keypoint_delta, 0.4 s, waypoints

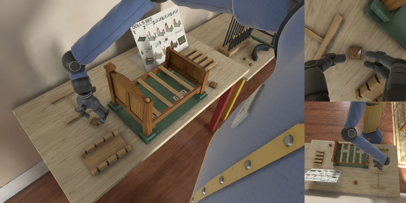R -280 896 631, 2 100 -1, 97 -2 -25, 48, tips 0 -36 159, 15 34 160, -15 34 160. Base. Camera 1694, 2 77 64, 100 -2 0

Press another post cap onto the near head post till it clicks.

R502501501503501498494501501t500500500i500500500m500500500 B500500500
